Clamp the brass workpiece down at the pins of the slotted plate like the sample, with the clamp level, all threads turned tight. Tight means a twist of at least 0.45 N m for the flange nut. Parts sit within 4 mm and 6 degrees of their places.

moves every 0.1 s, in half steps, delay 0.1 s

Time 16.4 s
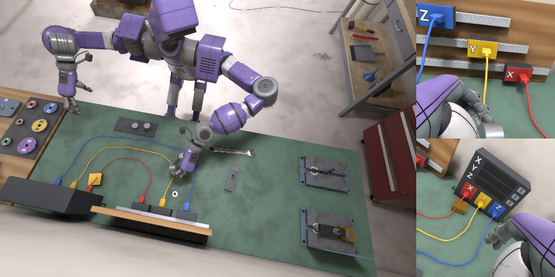C566 R371673366500600500477500403096t515488623i523606624m506606625r490540566e338661444 L470705303441581501500499600024t515472624i523433625m506432625r490458556e559644365

L502488498494544466500
L500490498492544464500
L498492500490544465500t503472489i499515495
L498496504488542465500
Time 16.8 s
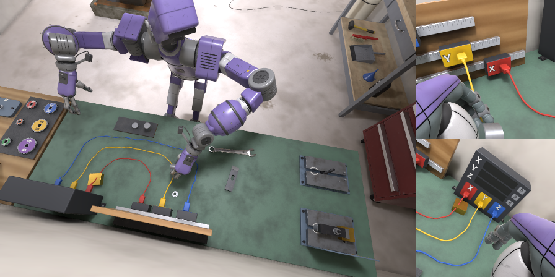C566 R371673366500600500477500403096t515488623i523606624m506606625r490540566e338661444 L471703303465593511530500595025t515472624i523433625m506432625r490457556e553636363

L500496504484542467500
L500498504480544467500
L500498506478542469500
L499498508476542470500
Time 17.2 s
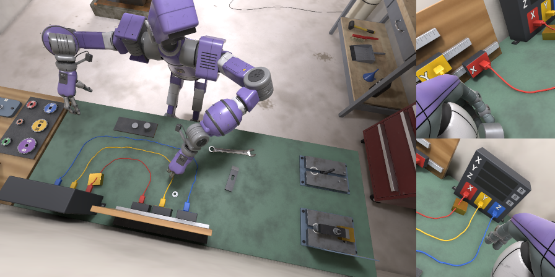C566 R371673366500600500477500403096t515488623i523606624m506606625r490540566e338661444 L472703304491599506557500582024t515472624i524433625m506432625r490457556e549633362

L501500508474542472500
L503502508474540476500
L503502510472540478500
L503502512469542480500
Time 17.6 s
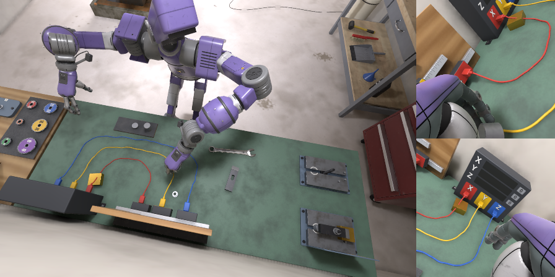C566 R371673366500600500477500403096t515488623i523606624m506606625r490540566e338661444 L473703305509599488579500562024t515472624i524433625m506432625r490457556e548631362

L505504512467542480500e514504507
L507506512467540484500
L507508510467540486500
L507510512465542490500
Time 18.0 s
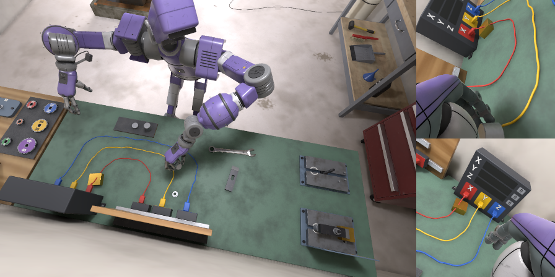C566 R371673366500600500477500403096t515488623i523606624m506606625r490540566e338661444 L474704306514591461593500536024t515472624i524433625m506432625r490457556e552633364

L509512511463542492500
L511516509466538494500
L511518507470534496500
L508520505478526497500
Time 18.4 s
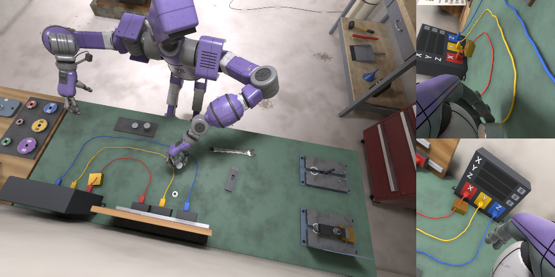C566 R371673366500600500477500403096t515488623i523606624m506606625r490540566e338661444 L475706307505577437600500508024t515472624i524433625m506432625r490457556e560639367

L504522504486516501500
L502524502492508501500
L500522502
L500522500
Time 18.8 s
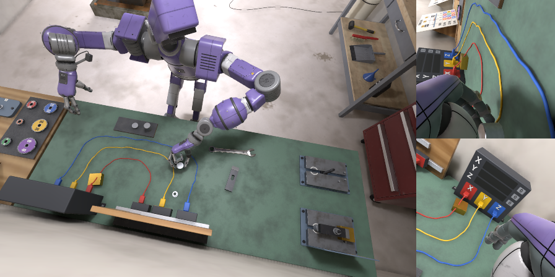C566 R371673366500600500477500403096t515488623i523606624m506606625r490540566e338661444 L476711307498571430600500497024t515472624i524433625m506432625r490457556e563646368

L500520500
L500516500
hold
hold
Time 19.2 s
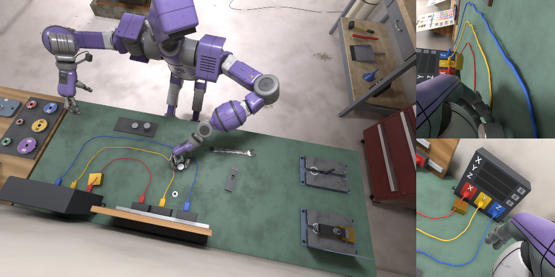C566 R371673366500600500477500403096t515488623i523606624m506606625r490540566e338661444 L476715307498571430600500497024t515472624i524433625m506432625r490457556e563648367

hold
R501506486 L500500500t501485496i498508498m500508497
R504512468 Lt499500500i500501500m500501500
R506522441500498500500 Lt500501500i500499500m500499500
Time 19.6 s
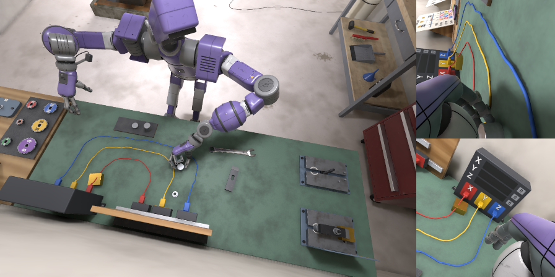C566 R372674363500600500477500403096t515488623i523606624m506606625r490540566e338662441 L476715307498571430600500497026t515473624i524433625m506432625r490457556e563648367

R507530423 Lt500501500i500498500m500498500
R508536409500498500500 Lt500501500i500497500m500498500
R510540401 Li500497500m500497500
R511540397498498500500 L500498500t500509499i500492500m500492500r500502504
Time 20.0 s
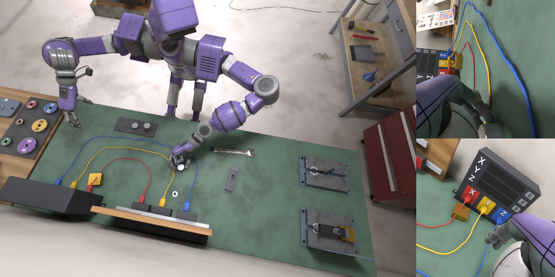C566 R373680348500600501478501402096t515488623i523606624m506606625r490540566e341666425 L476715307498571430600500497031t515475624i524430625m506429625r490457556e563648367

R511542395 L500494500t500510500i500492500m500492500r500501505
R511542395498498502500 L500484500504494500500m500495500r500501505
R511542395 L498474500510484501500i499498500r500501506
R511540393498496500500 L496468496522464503500t500501500
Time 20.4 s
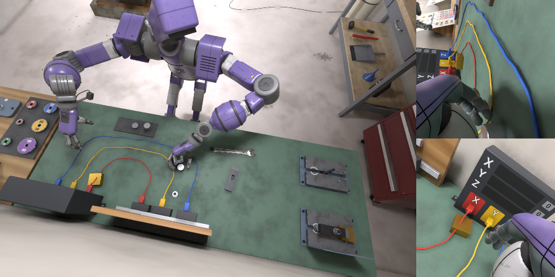C566 R375688327500600501480501402096t515488623i523606624m506606625r490540566e348671409 L476712307500572431600500500048t515485624i524422625m506421625r490459561e562645367

R509538397 L496468494530448504500r500501504
R508536403 L493470492537438508500e459468479
R508534415498498502500 L495474492539434513500
R506524435 L497478490537430520500
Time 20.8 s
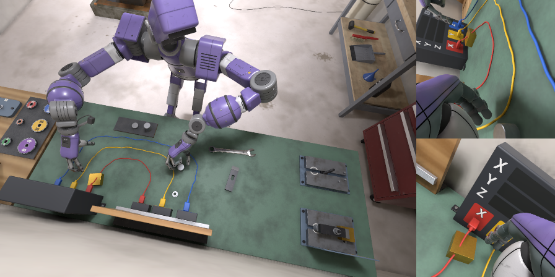C566 R377696306501600501481501402096t515488623i523606624m506606625r490540566e357673395 L476707307518586453593501537048t515485624i523422625m506421625r490460566e554639363

R503514458 L499480492533430522500
R501506478 L499480492532430526500
L501484492528432530500
L504490494522436533500
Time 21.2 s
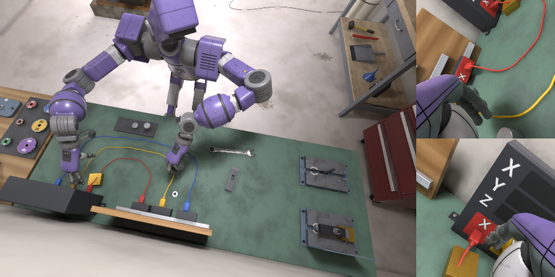C566 R378699299500600500482500402096t515488623i523606624m506606625r490540566e361673391 L475703306516598488559500581048t515485624i523422625m506421625r490460566e549636361

L506500496518442531500
L504510498511458521500
L502520498505474514500
hold
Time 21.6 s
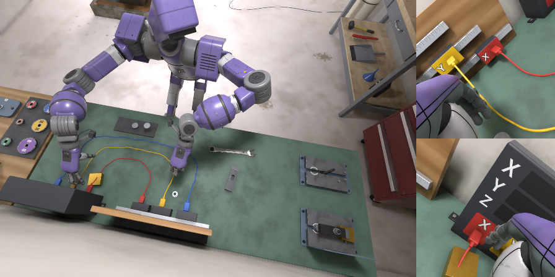C566 R378699299500600500482500402096t515488623i523606624m506606625r490540566e361673391 L476704306502600500532500595048t515485624i523422625m506421625r490460566e550637361

L502508500500496502500
hold
hold
L500512500e502514496
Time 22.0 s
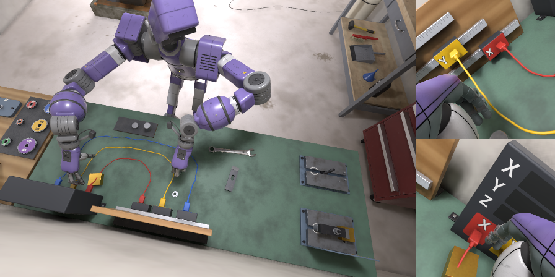C566 R378699299500600500482500402096t515488623i523606624m506606625r490540566e361673391 L476705306500600500529500596048t515485624i523422625m506421625r490460566e550638360

L500524500e502518494
L500532500
L500530498
R500500500 L500532500
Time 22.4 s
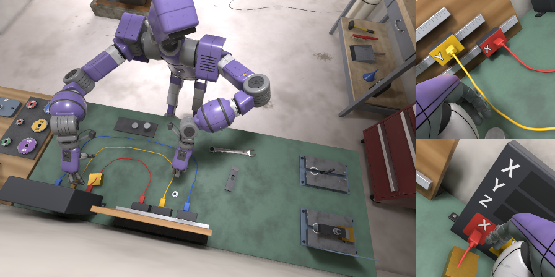C566 R378699299500600500482500402096t515488623i523606624m506606625r490540566e361673391 L476710306500600500529500596048t515485624i523422625m506421625r490460566e550641359

L500528500
L500516500
L500506500
hold
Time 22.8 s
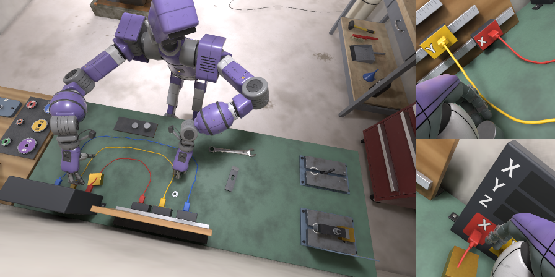C566 R378699299500600500482500402096t515488623i523606624m506606625r490540566e361673391 L476715306500600500529500596048t515485624i523422625m506421625r490460566e549643358

hold
Lt500494500i500505500m500506500
R500502500 Lt500489500i500511500m500511500
Lt500488500i500512500m500512500
Lt500490500i500510500
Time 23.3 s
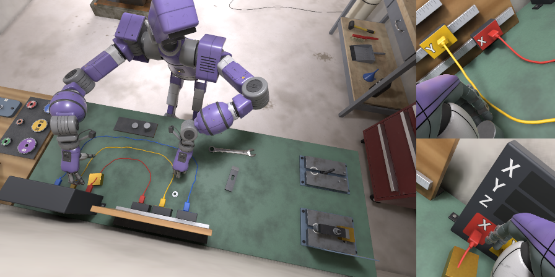C566 R378699299500600500482500402096t515488623i523606624m506606625r490540566e361673391 L476715306500600500529500596029t515475624i524431625m506431626r490460566e549643358

Lt501492498i500504499m500504498r500500499
Lt503476492i499510497m500510495r500500497
Lt505462482i497518493m499518491
Lt505461481i497520492m499519491r500500497
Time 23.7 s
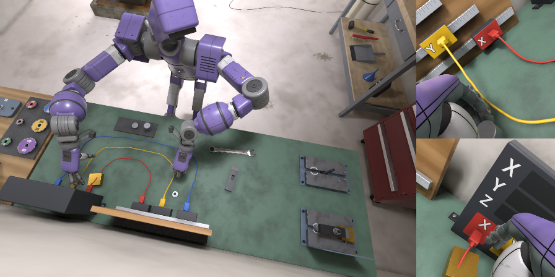C566 R378699299500600500482500402096t515488623i523606624m506606625r490540566e361673391 L476715306500600500529500596024t515471624i524433625m506433625r490460563e549643358

Lt505461481i497523491m500522490r500500497
Lt504462482i497524491
Lm500522491r500500497
Lt504462482i496522492m498521491
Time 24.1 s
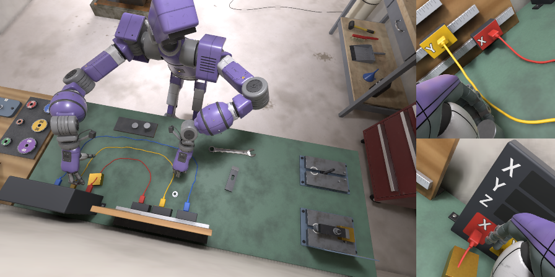C566 R378699299500600500482500402096t515488623i523606624m506606625r490540566e361673391 L476715306500600500529500596023t516471624i524433625m508433625r490460560e549643358

Lt504464483i497521493m497520491r500499497
L502496500t503466485i497520493m498519492
L510484497500504500500t503468486i497519494m499518493r500499498
L522464497500510500500t503469487i497518494m500516493r500499499
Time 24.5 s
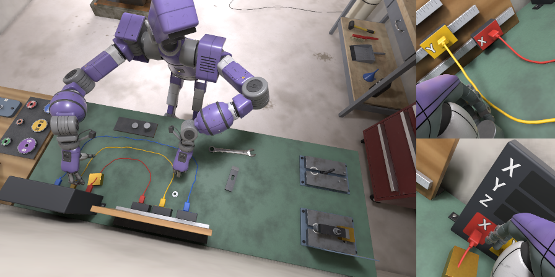C566 R378699299500600500482500402096t515488623i523606624m506606625r490540566e361673391 L477713306500600500531500595023t516471624i524433625m506434625r490459557e550642359

L536438496500516500500t502470488r500499499
L548416495500522500500t502471489i498517495m500515494r500499499
L558402492500526500500t502472489r500499499
L564396492500528500500i497516495e551496547
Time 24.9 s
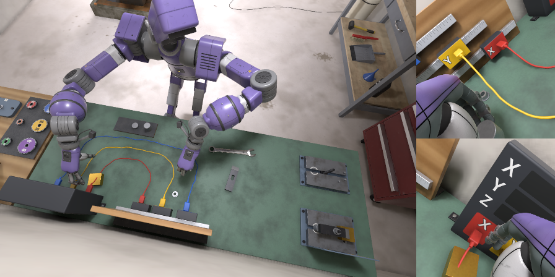C566 R378699299500600500482500402096t515488623i523606624m506606625r490540566e361673391 L486698305500600500543500590023t515472624i525433625m506434625r490457556e559638367

L564394492500528500500t502473490m500514494
L566402492502530500500
L566430492500530500500t502472489m500515494
L564466492500530500500
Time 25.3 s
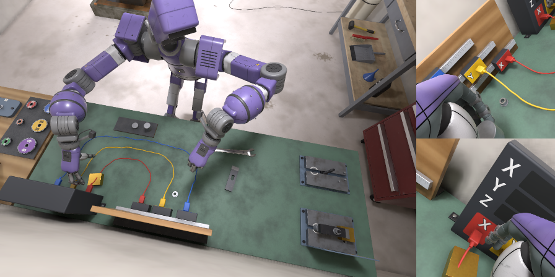C566 R378699299500600500482500402096t515488623i523606624m506606625r490540566e361673391 L499679303499600500561500579024t515472624i524433625m506434625r490457556e567639375

L542504495500520500500t503470488i498517494
L518526497
L502524500
hold
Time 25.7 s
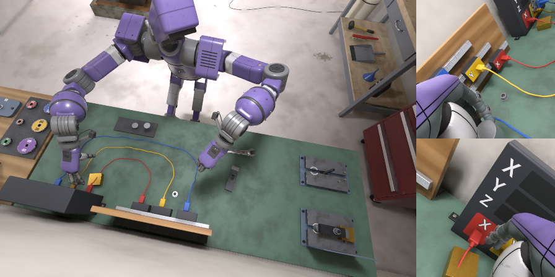C566 R378699299500600500482500402096t515488623i523606624m506606625r490540566e361673391 L505682302499600500568501574023t515472624i525434625m506434625r490457556e569642376

hold
L500500500
R500502498
R497514492500500498500
R495526486
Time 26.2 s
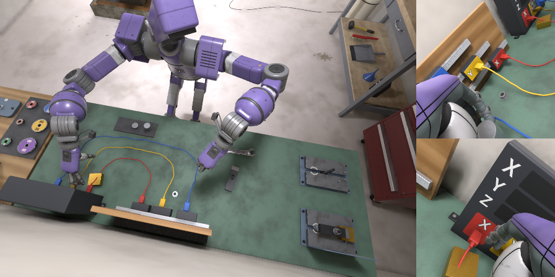C566 R378700298500600500482500402096t515488623i523606624m506606625r490540566e361674391 L505682302499600500568500574023t515472624i525434625m506434625r490457556e569642376

R495534488
R499536490
R500538496
R500536498
